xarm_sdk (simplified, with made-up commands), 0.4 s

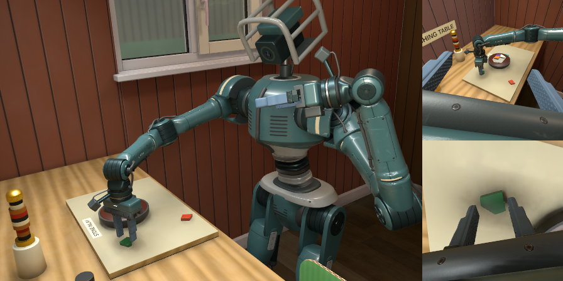R 596 -111 53, 0 0 -100, 35 -94 0, 43. L 345 243 454, 41 -89 -22, -90 -36 -24, 110. Base. Camera 962 839 649, -56 -77 -31, -79 61 -6
right.set_servo_cartesian([596.2, -111.2, 52.6, -179.9, -0.1, 20.5])
right.set_gripper_position(330)
left.set_servo_cartesian([344.6, 242.5, 454.4, -132.8, -71.1, -114.1])
left.set_gripper_position(850)
base.move(0.0, 0.0, 0.0)

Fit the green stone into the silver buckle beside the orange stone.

right.set_servo_cartesian([596.2, -111.4, 38.5, -179.9, -0.1, 20.6])
base.move(-0.2, -0.1, 0.0)
